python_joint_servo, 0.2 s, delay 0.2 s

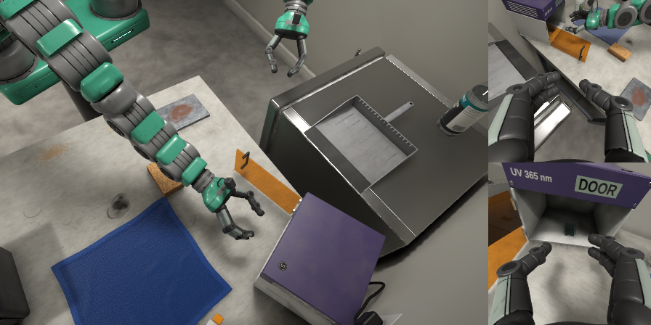R joints -17 20 12 20 -8 -11 71, 954 -129 89, 93 9 -37, 17 -97 19, 55, tips 0 -37 146, 12 35 146, -12 36 146. L joints 43 15 -16 16 -102 -26 163, 770 232 232, 36 -70 -62, -89 -45 0, 28, tips 0 23 146, 12 -22 147, -12 -22 146. Camera 1036 -374 804, -25 44 -86, 79 61 9
right.servo_j([-0.302, 0.352, 0.210, 0.357, -0.137, -0.184, 1.234])
right.gripper.move(0.055)
right.move_thumb(0.000, -0.037, 0.146)
right.move_index(0.012, 0.035, 0.146)
right.move_middle(-0.012, 0.036, 0.146)
left.servo_j([0.743, 0.257, -0.282, 0.274, -1.787, -0.455, 2.852])
left.gripper.move(0.028)
left.move_thumb(0.000, 0.023, 0.146)
left.move_index(0.012, -0.022, 0.147)
left.move_middle(-0.012, -0.022, 0.146)

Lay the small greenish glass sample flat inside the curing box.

right.servo_j([-0.257, 0.290, 0.212, 0.427, -0.082, -0.213, 1.116])
right.move_index(0.012, 0.036, 0.146)
right.move_middle(-0.012, 0.037, 0.146)
left.servo_j([0.742, 0.256, -0.282, 0.275, -1.785, -0.454, 2.852])
left.gripper.move(0.029)
left.move_middle(-0.012, -0.023, 0.146)
